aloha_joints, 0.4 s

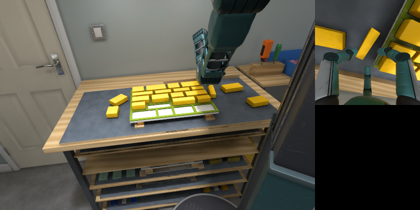R joints 64 30 83 -43 -109 -105, 219 -438 967, 0 1 -100, 91 42 1, 57, tips 0 -37 153, 32 19 152, -32 18 152. Torso joints 769. Base. Camera 12 450 1404, 45 -70 -55, -86 -50 -5
[1.109, 0.527, 1.455, -0.742, -1.903, -1.825, 0.38, 0.000, -0.037, 0.153, 0.032, 0.019, 0.152, -0.032, 0.018, 0.152, 0.769, 0.000, 0.000, 0.000]

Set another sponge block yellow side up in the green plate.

[1.108, 0.525, 1.435, -0.744, -1.884, -1.808, 0.39, 0.000, -0.037, 0.153, 0.032, 0.019, 0.152, -0.032, 0.019, 0.152, 0.769, 0.000, 0.000, 0.000]
